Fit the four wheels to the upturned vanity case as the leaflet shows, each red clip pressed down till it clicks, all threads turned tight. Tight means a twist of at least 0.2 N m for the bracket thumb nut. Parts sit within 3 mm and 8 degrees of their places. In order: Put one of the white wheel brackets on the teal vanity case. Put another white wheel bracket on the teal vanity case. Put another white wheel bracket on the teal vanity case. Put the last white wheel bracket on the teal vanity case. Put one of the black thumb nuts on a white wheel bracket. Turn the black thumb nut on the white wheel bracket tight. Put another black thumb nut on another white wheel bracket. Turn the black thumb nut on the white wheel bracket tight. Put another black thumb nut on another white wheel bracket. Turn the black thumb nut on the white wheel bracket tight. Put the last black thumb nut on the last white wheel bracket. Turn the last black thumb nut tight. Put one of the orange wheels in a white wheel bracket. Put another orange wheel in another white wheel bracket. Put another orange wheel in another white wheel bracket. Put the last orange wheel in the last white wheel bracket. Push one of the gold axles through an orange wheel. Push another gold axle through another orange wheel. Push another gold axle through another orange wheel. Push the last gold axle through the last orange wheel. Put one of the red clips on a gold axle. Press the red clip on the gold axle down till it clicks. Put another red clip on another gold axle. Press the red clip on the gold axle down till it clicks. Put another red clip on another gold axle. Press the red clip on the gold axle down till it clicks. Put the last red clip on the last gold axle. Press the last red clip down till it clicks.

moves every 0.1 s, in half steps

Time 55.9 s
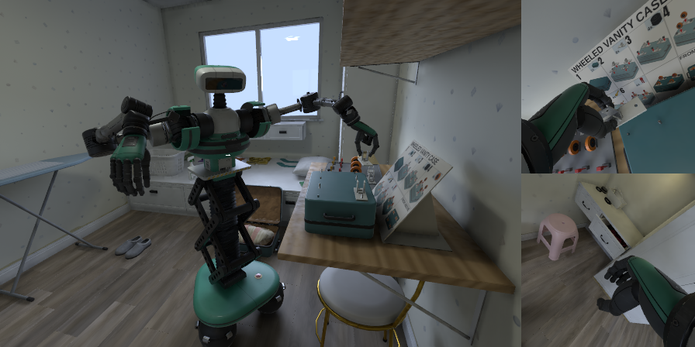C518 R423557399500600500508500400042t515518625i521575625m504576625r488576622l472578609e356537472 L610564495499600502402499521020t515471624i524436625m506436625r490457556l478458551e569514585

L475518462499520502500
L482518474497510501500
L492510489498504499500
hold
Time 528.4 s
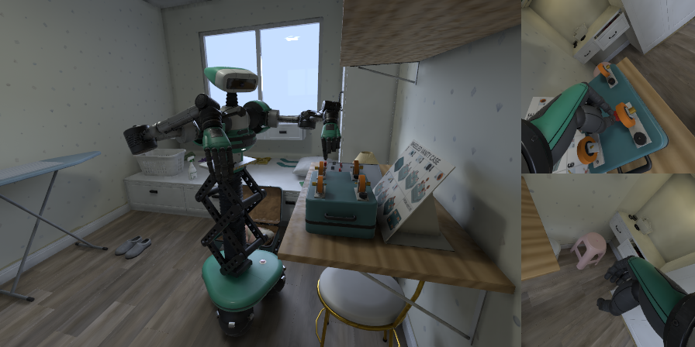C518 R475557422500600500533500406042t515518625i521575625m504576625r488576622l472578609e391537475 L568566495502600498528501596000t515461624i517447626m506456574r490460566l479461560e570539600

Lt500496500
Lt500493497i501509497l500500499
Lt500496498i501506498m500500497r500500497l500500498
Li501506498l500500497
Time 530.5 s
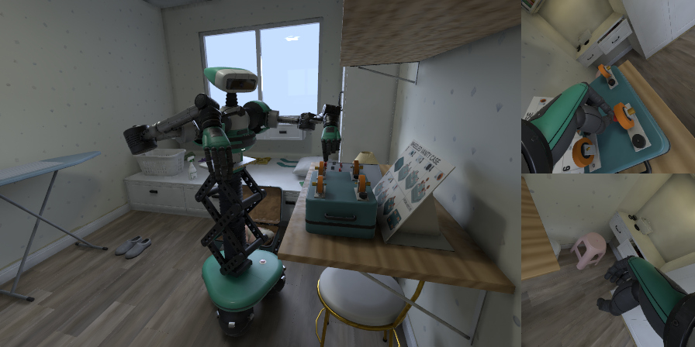C518 R475556423500600500533500406042t515518625i521575625m504576625r488576622l472578609e391537475 L568569495499600493527507596000t513458622i517451625m506455563r490457556l478458551e570541603

Li506528484
Li506529484
L502510496
L502484496
L510466515t506477490i505525487m500500501r500500501l500500501
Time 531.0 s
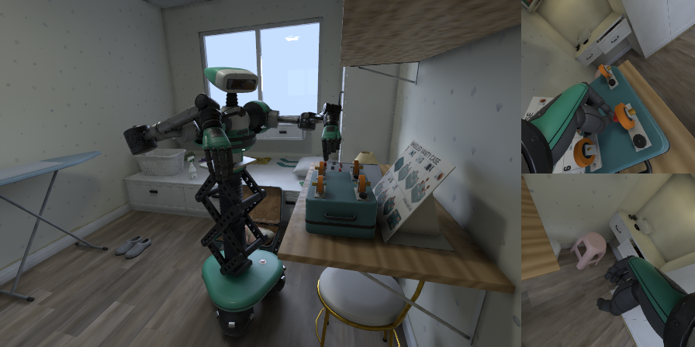C518 R475557422500600500533500406042t515518625i521575625m504576625r488576622l472578609e391537475 L568568495499600494527506596000t512458622i517451625m506455563r490457556l478458551e570541602

L526464548t504493497i501507496m500501505r500501502
L537484579500502500500t504512501i499486500m500499507r500502505l501502504
L544504595501502498500t503519501i498479500m500501509r500502509l501503507e512506582
L547518598503502499500m500502505l501502506e508508586
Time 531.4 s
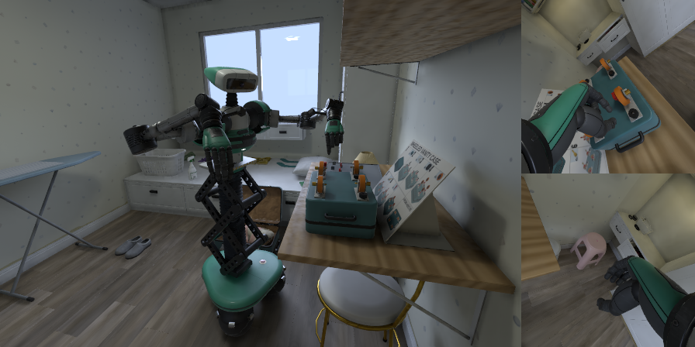C518 R475556422500600500533500406042t515518625i521575625m504576625r488576622l472578609e391537475 L577564512500600494528506596010t515471624i516436625m506456572r490459563l478461557e573541615

L548526597503504499500t500510501m500501504e502512583
L547530594r500500502l500500502e498514579
L547530594504502500500e494510574
L546530596504502500500e489506574
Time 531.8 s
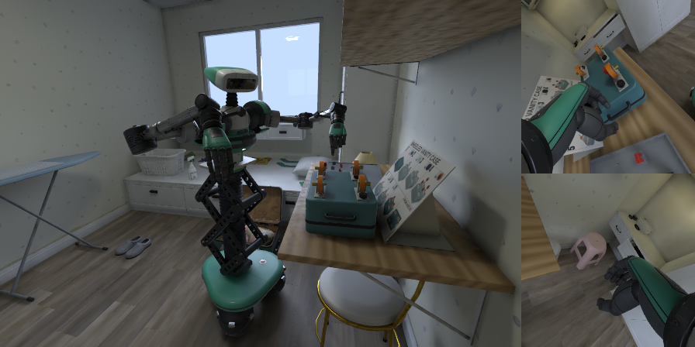C518 R475557422500600500533500406042t515518625i521575625m504576625r488576622l472578609e391537475 L587571533500600496530504595019t515477624i515429625m506456574r490459566l478461559e572543633

L546530596503504499500
L545532593
L545534593502502501500
L545534593504502500500
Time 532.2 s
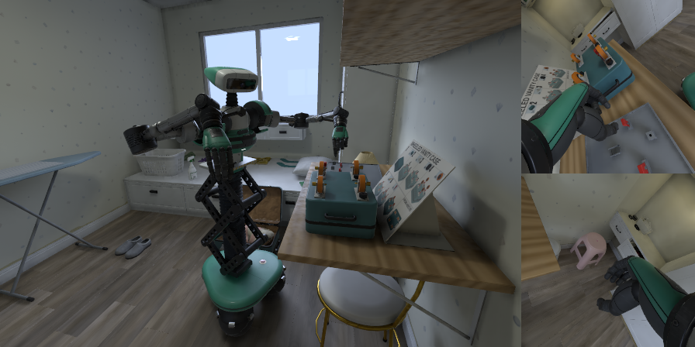C518 R475557422500600500533500406042t515518625i521575625m504576625r488576622l472578609e391537475 L597578554500600496532504595020t515477624i515429625m506456574r490459566l478461560e568545648

L545534593504502500500
L545534593503504499500
L545534593503504499500
L546534591e484490534
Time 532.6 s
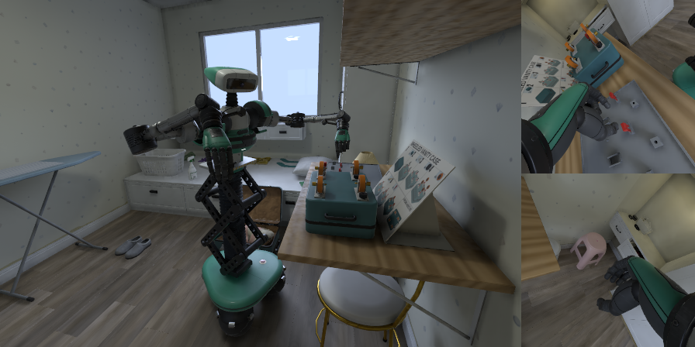C518 R475557422500600500533500406042t515518625i521575625m504576625r488576622l472578609e391537475 L606585571500600498534502594020t515477624i515429625m506456574r490459566l478461560e564544658

L546536591503502499500
L546536591503502499500
L542536589
L538530576502502501500
